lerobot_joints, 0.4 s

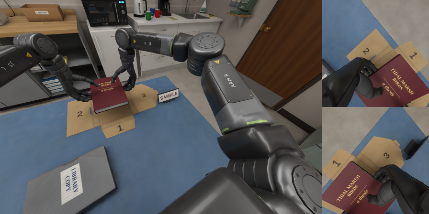R joints 112 22 -109 59 -62 80 -56, 628 -97 127, 0 75 -67, -1 -67 -75, 53, tips 15 13 124, 21 80 125, 4 81 125, -12 81 122, -28 83 109. L joints 104 13 -92 50 -76 87 -56, 633 32 128, -5 -74 -67, -4 -67 74, 52, tips 15 -14 125, 21 -80 125, 4 -81 125, -12 -81 122, -28 -83 109. Torso joints 208. Base. Camera 131 -41 489, 54 -36 -76, -49 -87 6
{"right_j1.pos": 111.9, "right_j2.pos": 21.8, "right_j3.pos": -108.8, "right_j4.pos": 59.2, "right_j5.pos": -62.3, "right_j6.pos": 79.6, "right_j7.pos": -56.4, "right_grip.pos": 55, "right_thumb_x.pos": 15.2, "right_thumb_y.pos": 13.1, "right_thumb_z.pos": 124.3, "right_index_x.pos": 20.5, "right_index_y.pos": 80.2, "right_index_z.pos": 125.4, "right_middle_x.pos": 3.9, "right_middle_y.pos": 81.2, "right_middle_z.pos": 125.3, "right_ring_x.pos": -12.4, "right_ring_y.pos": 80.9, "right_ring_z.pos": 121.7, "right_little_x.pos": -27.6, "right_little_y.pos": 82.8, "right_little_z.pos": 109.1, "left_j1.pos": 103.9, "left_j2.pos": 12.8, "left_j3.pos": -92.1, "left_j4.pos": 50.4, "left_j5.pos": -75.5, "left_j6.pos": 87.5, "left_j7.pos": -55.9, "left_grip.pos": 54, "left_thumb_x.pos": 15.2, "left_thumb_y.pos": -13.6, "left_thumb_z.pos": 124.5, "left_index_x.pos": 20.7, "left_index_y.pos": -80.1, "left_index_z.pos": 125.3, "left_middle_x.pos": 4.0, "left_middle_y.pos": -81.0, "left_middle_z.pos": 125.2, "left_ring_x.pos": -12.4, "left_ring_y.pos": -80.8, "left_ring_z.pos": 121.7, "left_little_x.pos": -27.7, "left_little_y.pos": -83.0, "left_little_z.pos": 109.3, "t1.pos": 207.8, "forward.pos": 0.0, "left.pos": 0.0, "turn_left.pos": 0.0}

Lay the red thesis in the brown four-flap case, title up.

{"right_j1.pos": 105.5, "right_j2.pos": 21.8, "right_j3.pos": -109.1, "right_j4.pos": 60.7, "right_j5.pos": -64.3, "right_j6.pos": 72.4, "right_j7.pos": -56.4, "right_grip.pos": 39, "right_thumb_x.pos": 15.3, "right_thumb_y.pos": 13.0, "right_thumb_z.pos": 124.3, "right_index_x.pos": 20.2, "right_index_y.pos": 77.2, "right_index_z.pos": 125.3, "right_middle_x.pos": 4.9, "right_middle_y.pos": 59.2, "right_middle_z.pos": 120.3, "right_ring_x.pos": -12.3, "right_ring_y.pos": 81.1, "right_ring_z.pos": 121.7, "right_little_x.pos": -27.6, "right_little_y.pos": 82.7, "right_little_z.pos": 109.1, "left_j1.pos": 97.7, "left_j2.pos": 13.0, "left_j3.pos": -93.0, "left_j4.pos": 52.2, "left_j5.pos": -77.2, "left_j6.pos": 80.5, "left_j7.pos": -56.0, "left_grip.pos": 38, "left_thumb_x.pos": 15.2, "left_thumb_y.pos": -13.5, "left_thumb_z.pos": 124.5, "left_index_x.pos": 20.5, "left_index_y.pos": -79.7, "left_index_z.pos": 125.3, "left_middle_x.pos": 4.7, "left_middle_y.pos": -58.5, "left_middle_z.pos": 119.9, "left_ring_x.pos": -12.4, "left_ring_y.pos": -80.5, "left_ring_z.pos": 121.7, "left_little_x.pos": -27.7, "left_little_y.pos": -82.8, "left_little_z.pos": 109.3, "t1.pos": 207.9, "forward.pos": 0.0, "left.pos": 0.1, "turn_left.pos": 0.0}
